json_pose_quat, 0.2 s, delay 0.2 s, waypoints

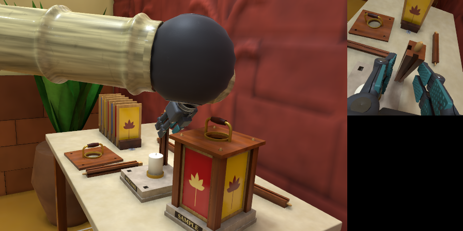R 726 -49 939, 0 70 -71, 100 0 0, 44. Base. Camera 223 -915 1233, 50 83 -24, 86 -51 5
{"arm": {"position": [0.726, -0.049, 0.939], "rotation": [0.267, -0.652, -0.656, -0.269], "gripper": 0.044}, "base": [0.000, 0.000, 0.000]}

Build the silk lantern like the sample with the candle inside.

{"arm": {"position": [0.739, -0.090, 0.983], "rotation": [0.275, -0.684, -0.626, -0.253], "gripper": 0.052}}
